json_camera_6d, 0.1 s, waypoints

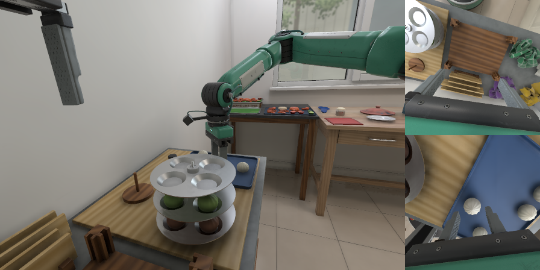R 53 82 607, 5 95 30, -31 -27 91, 52. L -155 -25 144, 6 95 31, -27 31 -91, 110. Base. Camera 1164, -5 -95 -31
{"right": {"position": [0.053, 0.082, 0.607], "rotation": [-0.948, 0.141, -0.285, -0.314, -0.271, 0.910], "gripper": 0.052}, "left": {"position": [-0.155, -0.025, 0.144], "rotation": [0.962, 0.032, -0.271, -0.267, 0.310, -0.912], "gripper": 0.110}, "base": [0.000, 0.000, 0.000]}

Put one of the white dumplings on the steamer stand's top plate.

{"right": {"position": [0.055, 0.112, 0.616], "rotation": [-0.948, 0.143, -0.285, -0.314, -0.271, 0.910], "gripper": 0.052}, "left": {"position": [-0.155, -0.025, 0.144], "rotation": [0.962, 0.033, -0.271, -0.267, 0.310, -0.912], "gripper": 0.110}, "base": [0.000, 0.000, 0.000]}
